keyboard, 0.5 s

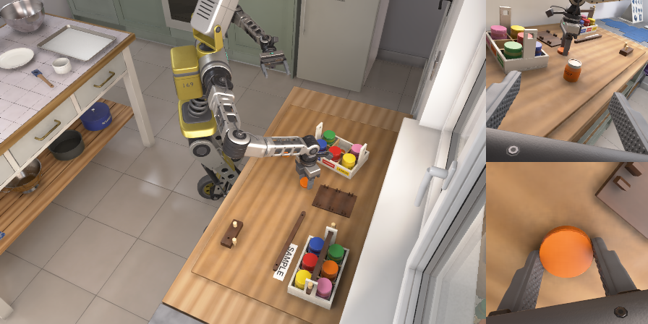R 201 1301 1074, 0 100 0, 42 0 -91, 50. L 108 1124 1569, 20 17 -97, -98 0 -20, 90. Base. Camera 1328, -3 74 67, 100 4 0

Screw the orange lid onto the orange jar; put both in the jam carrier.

R> a1 r51 w5 q21 x10
